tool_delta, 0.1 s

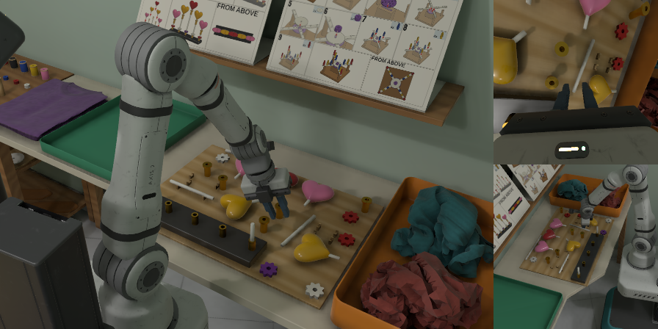R 99 819 975, 37 93 3, 91 -36 -20, 24. Base. Camera 1685, 1 57 82, 100 -2 0

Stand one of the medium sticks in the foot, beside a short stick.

R508509508502513514500
